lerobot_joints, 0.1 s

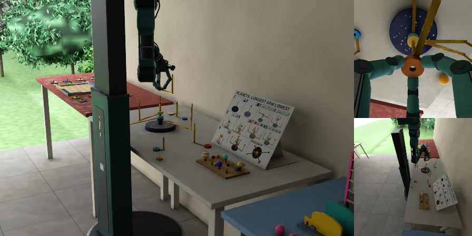R joints -63 -11 131 -39 -102 -123, 248 179 236, 0 0 -100, -99 15 0, 28, tips 0 -23 150, 19 11 150, -19 11 150. Torso joints 834. Base. Camera -878 -1993 769, 47 84 -28, 87 -49 0
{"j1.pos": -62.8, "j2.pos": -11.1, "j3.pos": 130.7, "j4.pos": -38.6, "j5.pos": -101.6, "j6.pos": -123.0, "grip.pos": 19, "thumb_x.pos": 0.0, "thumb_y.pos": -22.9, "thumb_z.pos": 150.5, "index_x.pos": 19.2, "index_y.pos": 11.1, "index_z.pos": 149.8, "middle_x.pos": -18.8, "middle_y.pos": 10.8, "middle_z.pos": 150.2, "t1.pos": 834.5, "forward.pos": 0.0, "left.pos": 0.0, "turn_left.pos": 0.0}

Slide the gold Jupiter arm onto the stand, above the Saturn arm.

{"j1.pos": -63.1, "j2.pos": -11.6, "j3.pos": 129.8, "j4.pos": -38.5, "j5.pos": -100.7, "j6.pos": -121.9, "grip.pos": 9, "thumb_x.pos": 0.0, "thumb_y.pos": 5.0, "thumb_z.pos": 134.8, "index_x.pos": -14.5, "index_y.pos": -8.2, "index_z.pos": 125.4, "middle_x.pos": 14.8, "middle_y.pos": -8.7, "middle_z.pos": 125.3, "t1.pos": 834.5, "forward.pos": 0.0, "left.pos": 0.0, "turn_left.pos": 0.0}
